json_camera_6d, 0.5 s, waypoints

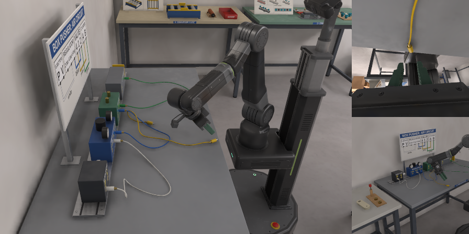R 141 51 1269, 57 53 63, -39 -50 78, 29. Base. Camera 791, 3 -85 -53
{"arm": {"position": [0.141, 0.051, 1.269], "rotation": [-0.727, 0.683, 0.077, -0.386, -0.498, 0.776], "gripper": 0.029}, "base": [0.000, 0.000, 0.000]}

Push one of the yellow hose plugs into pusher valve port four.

{"arm": {"position": [0.157, 0.097, 1.309], "rotation": [-0.685, 0.728, 0.012, -0.491, -0.475, 0.731], "gripper": 0.029}, "base": [0.000, 0.000, 0.000]}
